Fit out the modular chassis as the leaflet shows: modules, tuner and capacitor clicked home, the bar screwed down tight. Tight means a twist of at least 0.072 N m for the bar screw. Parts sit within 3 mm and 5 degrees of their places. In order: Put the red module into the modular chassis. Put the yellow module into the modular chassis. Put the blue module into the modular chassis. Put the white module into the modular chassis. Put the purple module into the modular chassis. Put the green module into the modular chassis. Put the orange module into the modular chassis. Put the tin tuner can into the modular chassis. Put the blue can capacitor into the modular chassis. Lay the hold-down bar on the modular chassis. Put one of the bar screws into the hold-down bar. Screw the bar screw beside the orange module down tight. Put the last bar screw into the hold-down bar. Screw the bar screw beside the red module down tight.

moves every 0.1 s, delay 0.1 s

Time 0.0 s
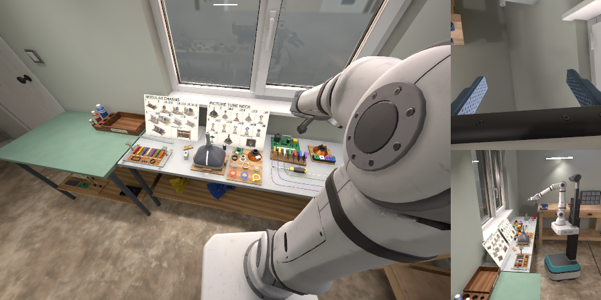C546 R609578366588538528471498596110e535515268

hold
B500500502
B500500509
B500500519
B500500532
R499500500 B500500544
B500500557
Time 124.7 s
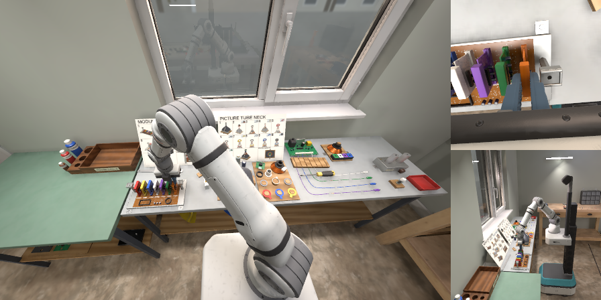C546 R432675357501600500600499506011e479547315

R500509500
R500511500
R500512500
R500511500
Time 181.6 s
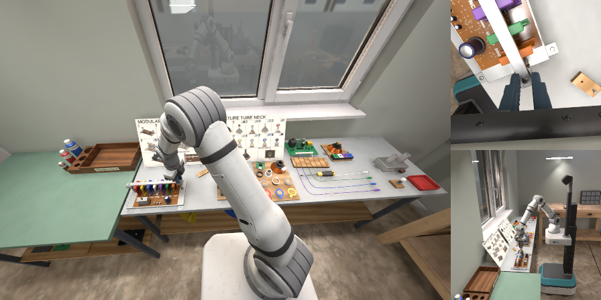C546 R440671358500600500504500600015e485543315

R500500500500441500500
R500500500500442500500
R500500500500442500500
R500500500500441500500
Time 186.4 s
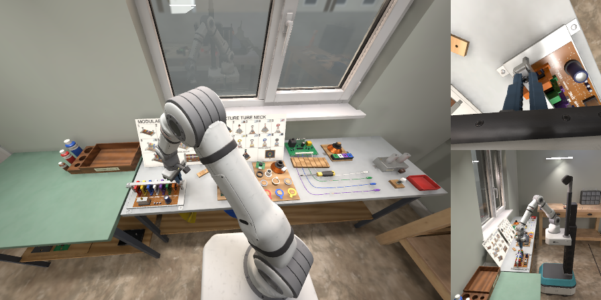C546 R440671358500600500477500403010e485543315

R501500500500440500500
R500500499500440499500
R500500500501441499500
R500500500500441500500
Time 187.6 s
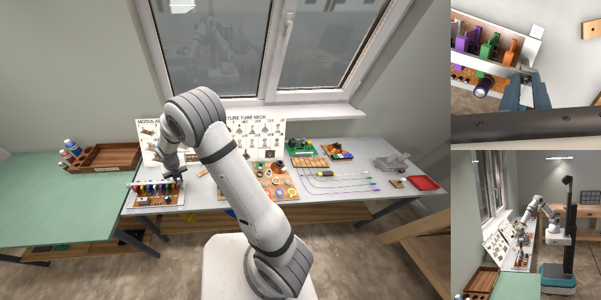C546 R440671358500600500576500564015e485543315

R500500500500441500500
R500500500500441499500
R501500500500441499500
R500500500500441500500
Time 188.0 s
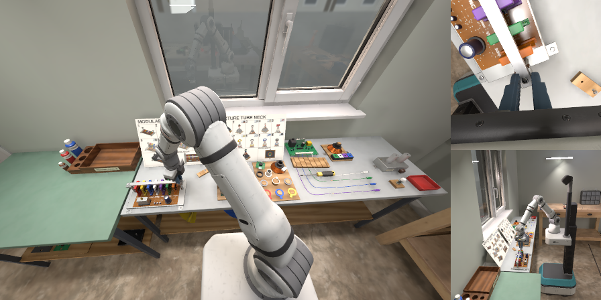C546 R440671358501600500504500600015e485543315

R500500500500442500500
R500500500500442500500
R500500500500441500500
R500500500500441500500
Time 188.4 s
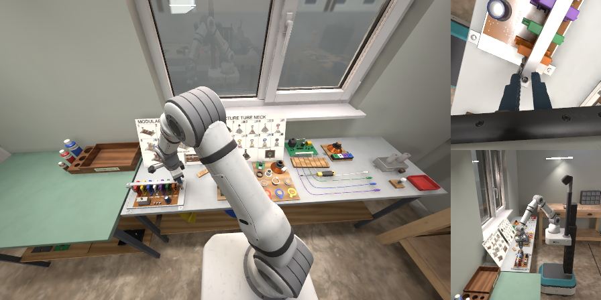C546 R440671358500600500429501570015e485543315

R501500500500441500500
R500500500500441500500
R500500500500441500500
R500500500500441500500
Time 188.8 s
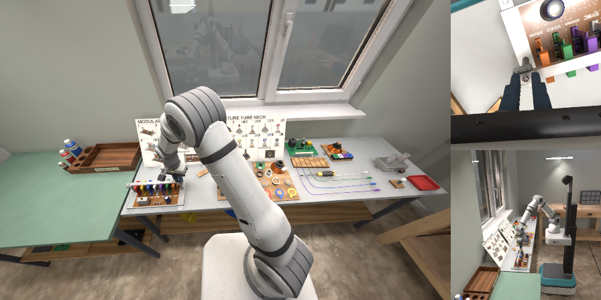C546 R440671358500600499400500495015e485543315

R500500500500445500500
R500501500500464500500
hold
hold
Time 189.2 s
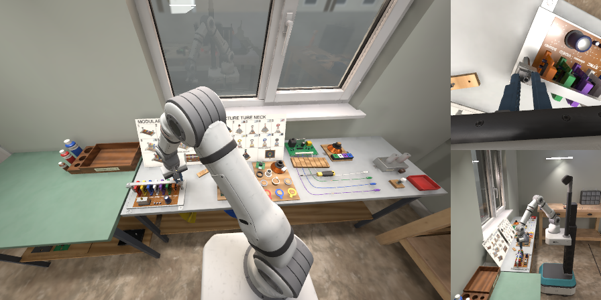C546 R440671358500600499416500445015e485543315

hold
R500500500500523500485
R500500500500546500500
R500500500500558500500
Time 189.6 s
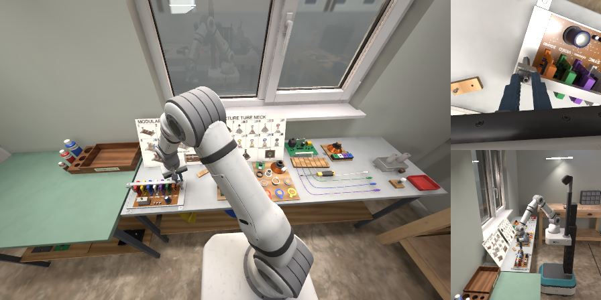C546 R440671358500600499404500473010e485543315

R500500500500559500500
R500500500500559500500
R500500500500559500500
R500500500500559500500
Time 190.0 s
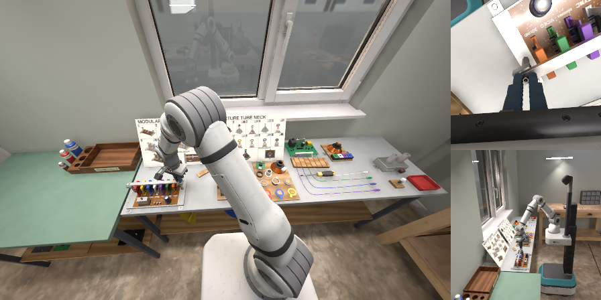C546 R440671358500600499415501553008e485543315

R499500500500559500500
R499500500500559500500
R499500500500558500500
R499500501500558500500
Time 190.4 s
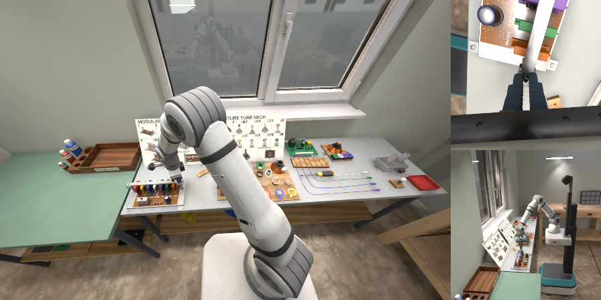C546 R440671358501600499482501598008e485543315

R499500501501559500500
R499500501501559500500
R499500501500559500500
R499500501500559501500
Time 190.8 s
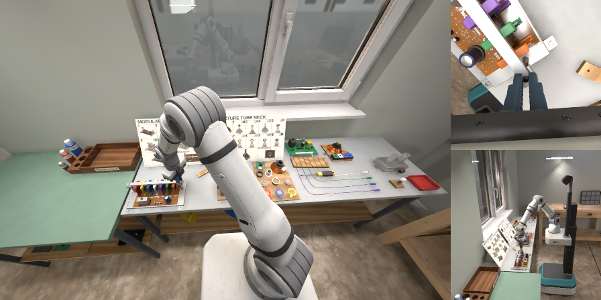C546 R440671358501600499560500580008e485543315

R499500502501559501500
R499500502501559500500
R499500502500559500500
R500500502501559500500
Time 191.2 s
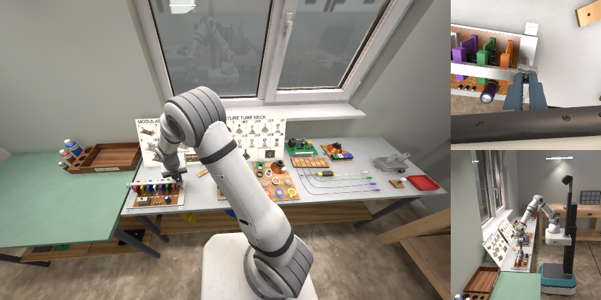C546 R440671358501600499600499510008e485543315

R500500502501559500500
R500500502501559500500
R500500502500559500500
R501500502501558500500
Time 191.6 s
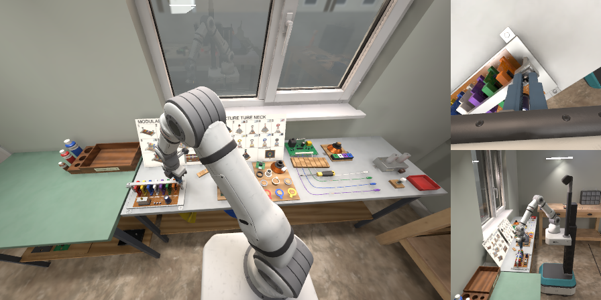C546 R440671358501600499574499433008e485543315

R501500502501558500500
R501500502501559500500
R501500501500559500500
R501500501500559500500
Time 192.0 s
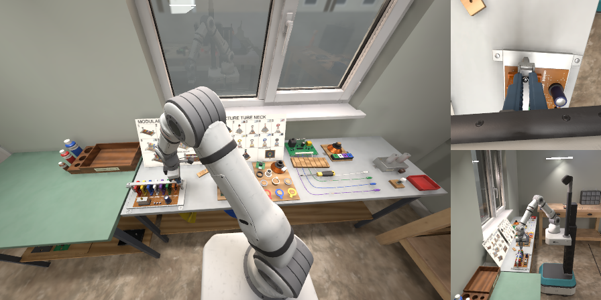C546 R440671358500600499501499400008e485543315

R501500501500555500500
R501500501501536500500
R501500501501515500500
hold
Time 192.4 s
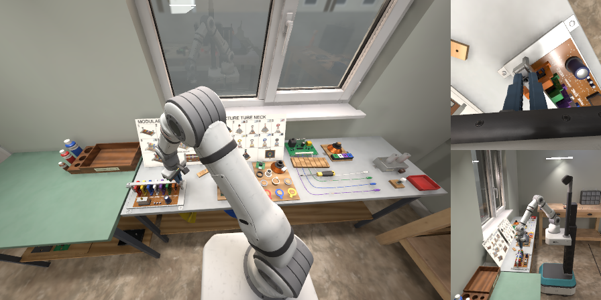C546 R440671358500600500450500413008e485543315

R501500500500500500500
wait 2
R501500500500477500510
R501500500500454500507
R501500501500441499500
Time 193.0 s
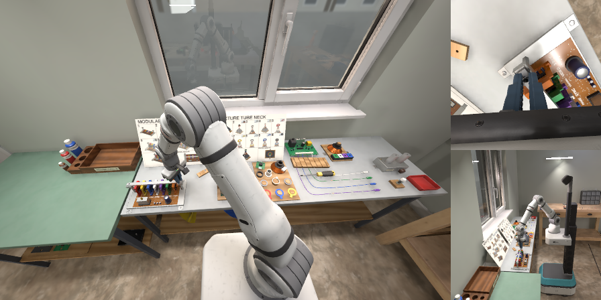C546 R440671358500600500468500405008e485543315

R501500501500440499500
R500500500500440500500
R500500499500441500500
R500500500500441500500
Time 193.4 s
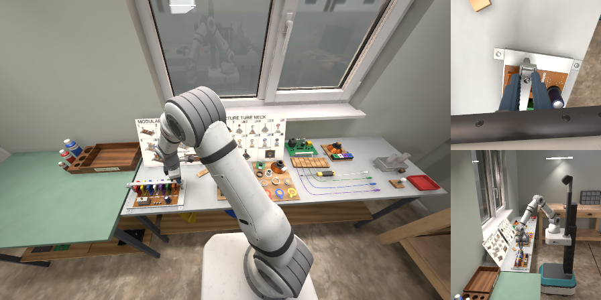C546 R440671358500600500549500413015e485543315

R500500500500441500500
R500500500500441500500
R500500500500442500500
R500500500500442499500
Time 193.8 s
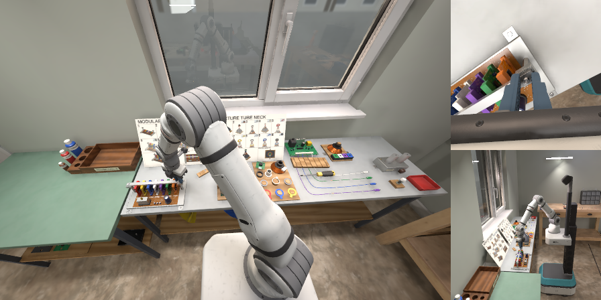C546 R440671358500600500597500477015e485543315

R500500500500441499500
R500500500500441500500
R500500500500441500500
R501500500500441500500
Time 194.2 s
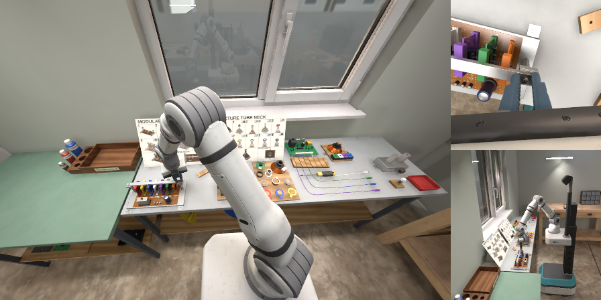C546 R440671358500600500583500556015e485543315

R500500500500441500500
R500500500500442500500
R500500500500442500500
R500500500500441499500
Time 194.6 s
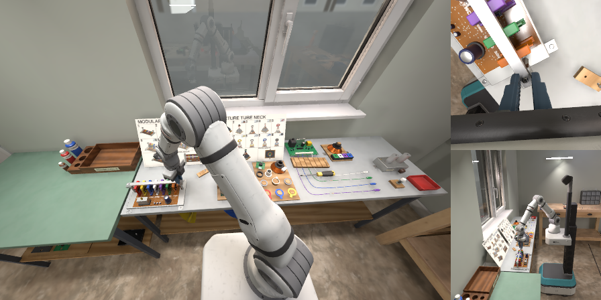C546 R440671358500600500515500599015e485543315

R500500500500441499500
R500500500500441500500
R500500500500441500500
R500500500500441500500
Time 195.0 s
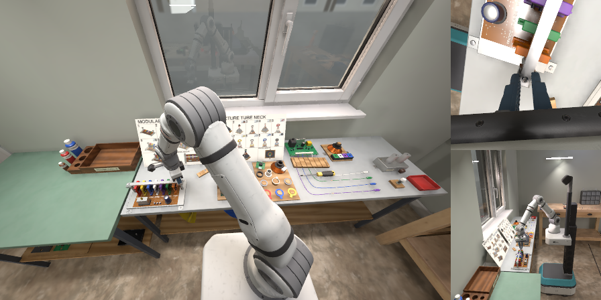C546 R440671358501600499437501577015e485543315

R500500500500441500500
R500500500500441500500
R500500500500441500500
R500500499500441500500
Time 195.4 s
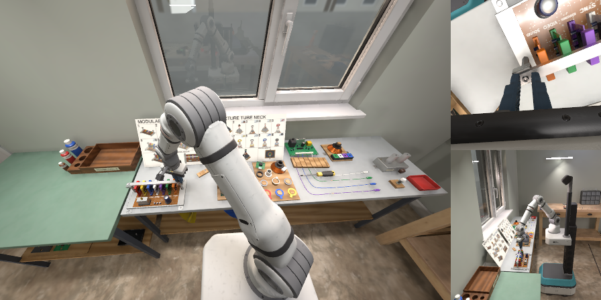C546 R440671358501600500400501505015e485543315

R500500499500445500500
R500500500500465500500
R500500500500486500500
hold
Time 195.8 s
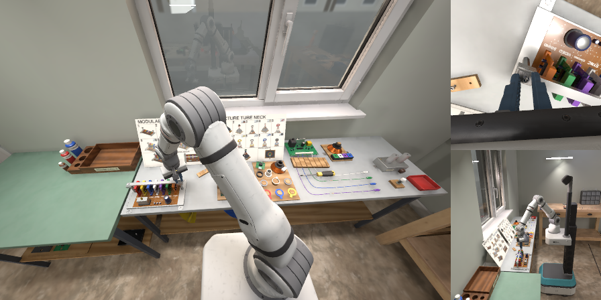C546 R440671358501600500416500446015e485543315

hold
R500500500500523500485
R500500500500546500500
R500500500500558500500
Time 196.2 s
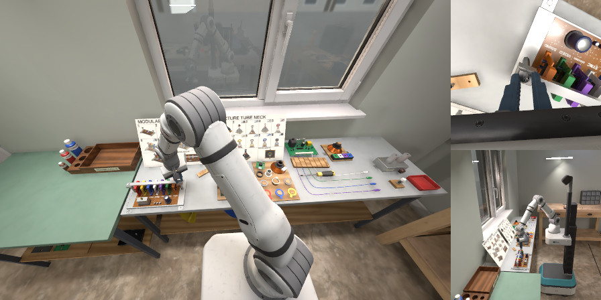C546 R440671358501600500407500463015e485543315

R500500500500559500500
R500500500500559500500
R500500500500559500500
R500500500500559500500
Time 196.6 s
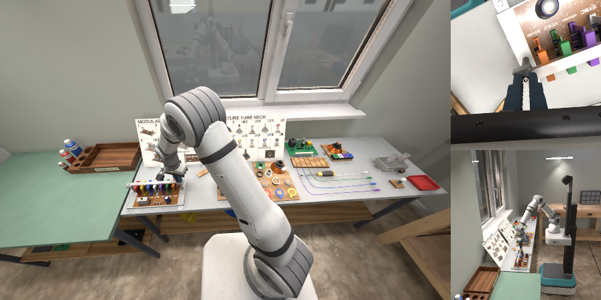C546 R440671358501600500410501544008e485543315

R500500500500559500500
R499500500501558500500
R499500501501558500500
R499500501500559500500
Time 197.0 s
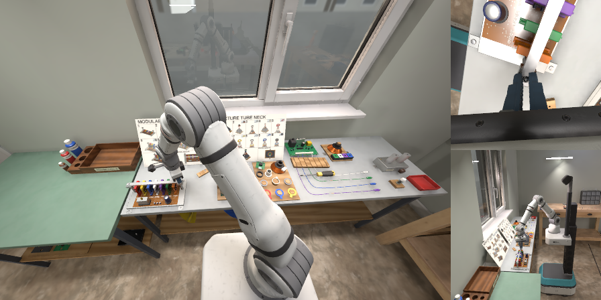C546 R440671358501600500471500596008e485543315

R499500501500559501500
R499500501501559501500
R499500501501559500500
R499500501500559500500
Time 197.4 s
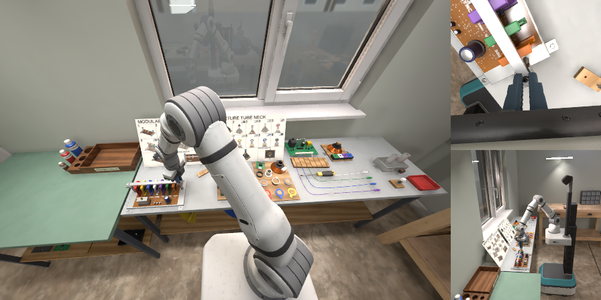C546 R440671358501600500551500586008e485543315

R499500501500559500500
R499500502501559500500
R500500502501558500500
R500500502501558501500
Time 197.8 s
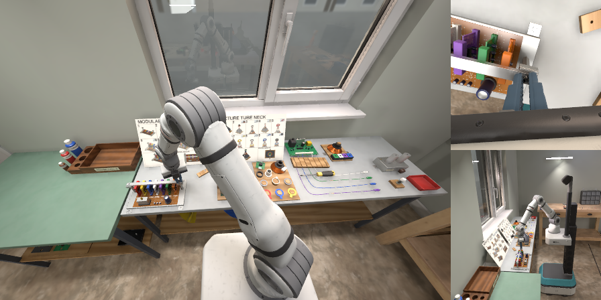C546 R440671358501600499598499520008e485543315

R500500502501559501500
R500500502500559500500
R500500502500559500500
R500500502501559500500
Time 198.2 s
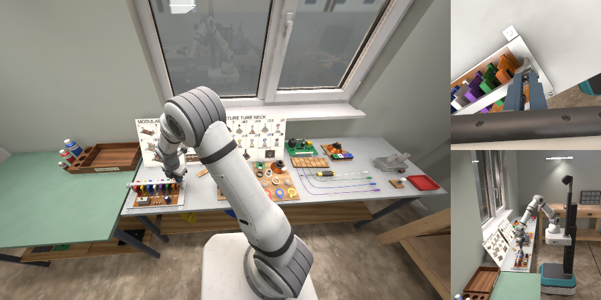C546 R440671358501600499581499442008e485543315

R501500502501559500500
R501500501501558500500
R501500501500559500500
R501500501500559500500
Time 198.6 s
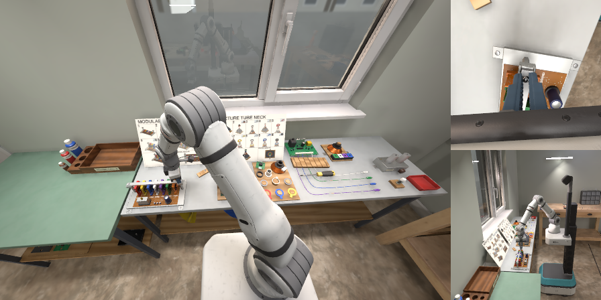C546 R440671358500600500512500401008e485543315

R501500501500555500500
R501500501501535500500
R501500501500515500500
hold
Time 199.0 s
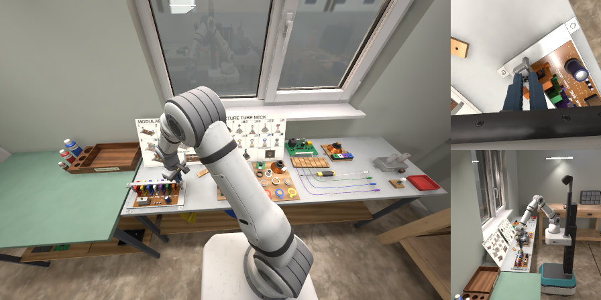C546 R440671358500600500452500412008e485543315

hold
R500500500500500500500
hold
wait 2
R500500500501476500510
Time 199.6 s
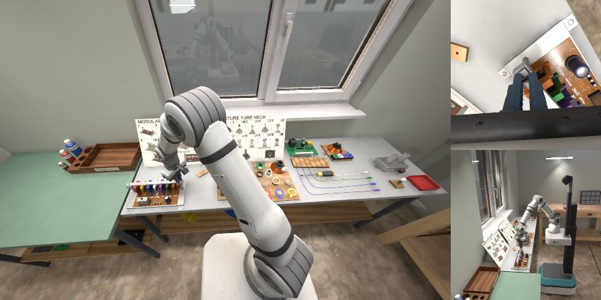C546 R440671358500600499450499413008e485543315

R501500501501453500507
R501500501500441500500
R500500500500441500500
R500500500500441500500
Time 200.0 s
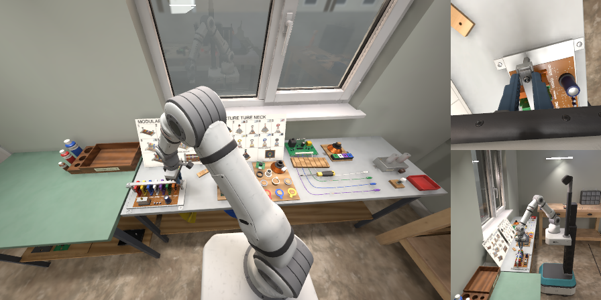C546 R440671358500600500510500401015e485543315

R500500500500442499500
R500500500500442499500
R500500500500441500500
R500500500500441500500
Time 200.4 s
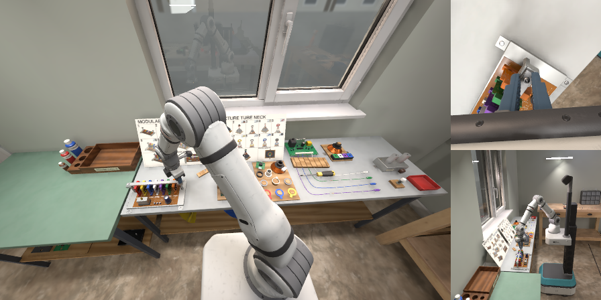C546 R440671358501600500580499440015e485543315

R500500500500441500500
R500500500500441500500
R501500500500441500500
R500500500500442500500
